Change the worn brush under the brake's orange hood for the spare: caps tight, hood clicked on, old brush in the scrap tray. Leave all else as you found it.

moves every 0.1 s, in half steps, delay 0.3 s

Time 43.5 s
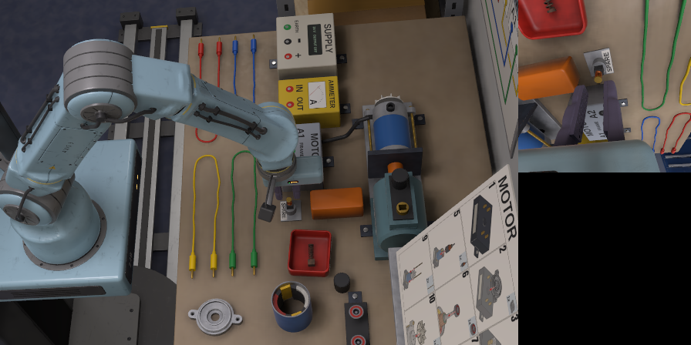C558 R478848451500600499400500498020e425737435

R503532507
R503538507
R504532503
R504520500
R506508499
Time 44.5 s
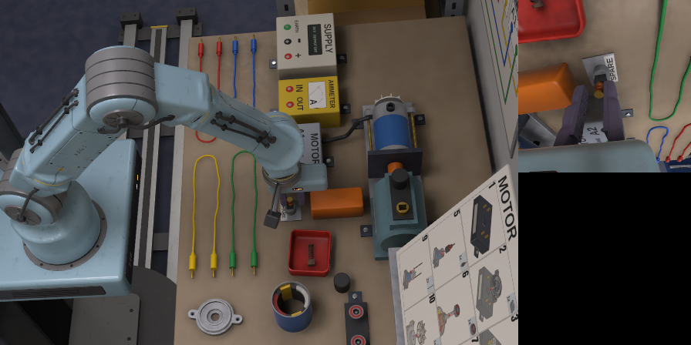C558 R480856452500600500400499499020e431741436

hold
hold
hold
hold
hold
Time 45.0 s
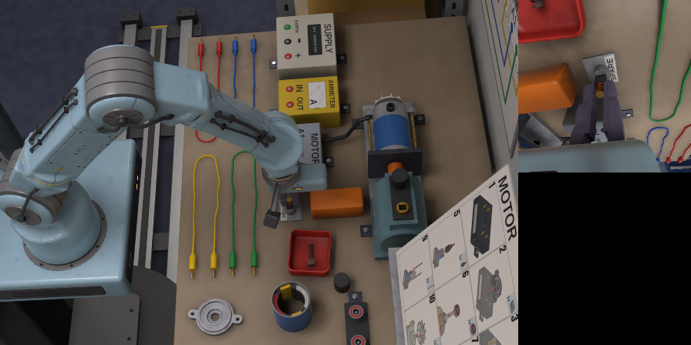C558 R480856452500600499400500499009e431741436

R500476500
R500450500
R507424497
R521406493
R537398485
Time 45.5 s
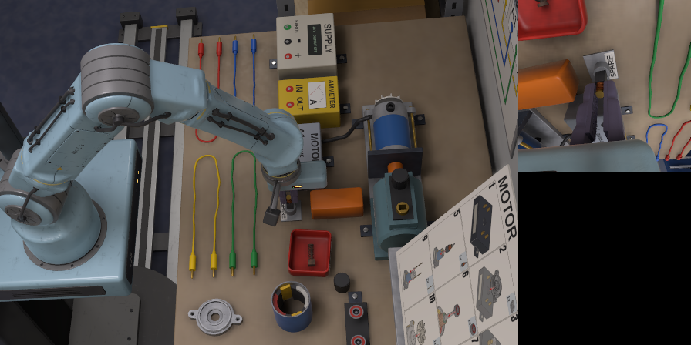C558 R480853452500600499400500498008e430740436

R554402479
R574416470501500502500
R586430467
R599454463
R607474459
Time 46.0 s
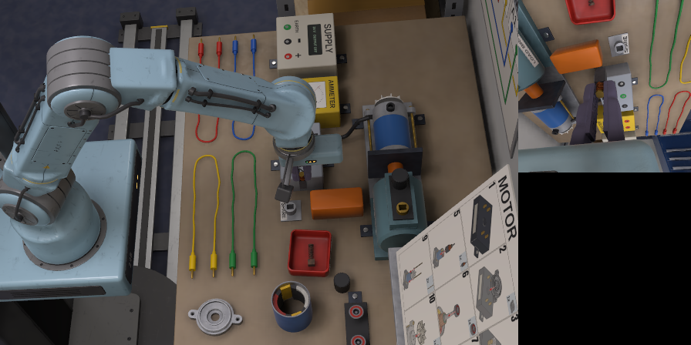C558 R490827448501600500400500498008e420734435

R607492459
R599502463
R584510467
R570516474
R543520484
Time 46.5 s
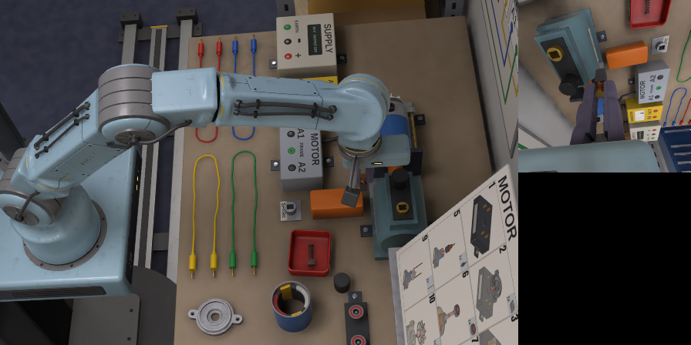C558 R517817438500600500400500498008e435745431

R524524491
R509516496
hold
hold
hold
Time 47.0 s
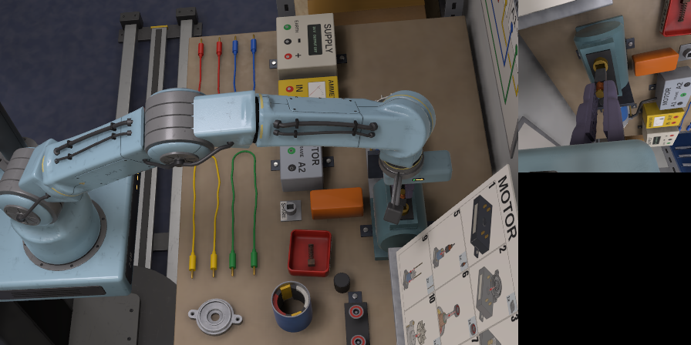C558 R530822433500600500400500498008e449759430

R500502500
R500504500
R500508500
R501510502
R500512500
R500512500
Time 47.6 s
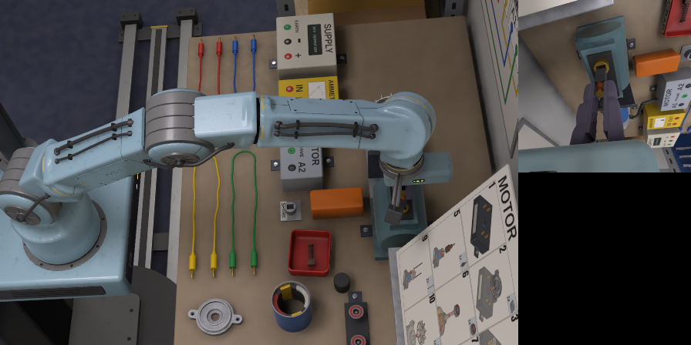C558 R530823433500600500400500498008e449759430

R500510500
R500510500
R500510500
R500512500
R500512500
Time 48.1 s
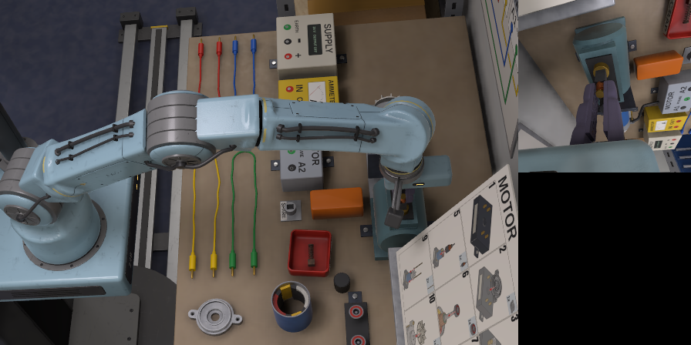C558 R530826433500600500400500498008e449760430

R500510500
R500510500
R500510500
R500510500
R500510500
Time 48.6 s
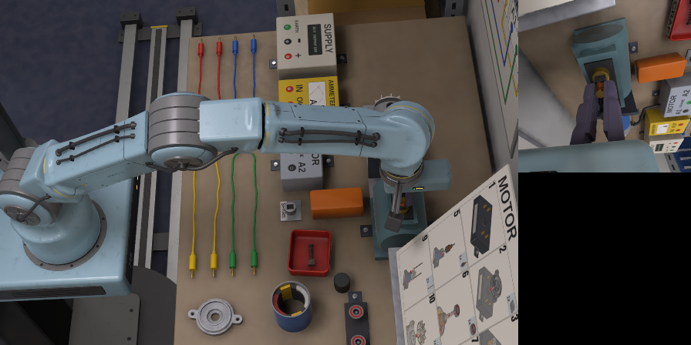C558 R530829433500600500400500498008e450761429

R500510500
R500506500
hold
hold
R500502500500500500510
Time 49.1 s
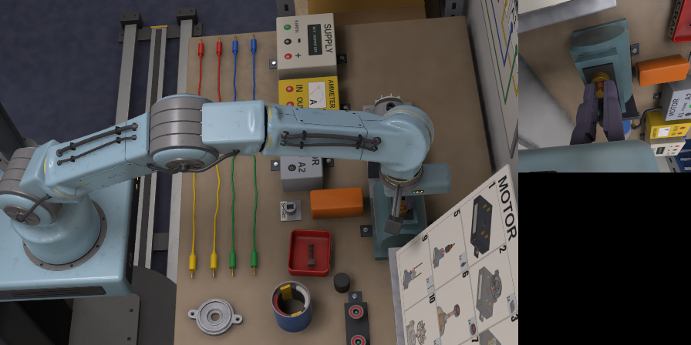C558 R530831433500600500400500498008e450762429

hold
hold
hold
hold
hold
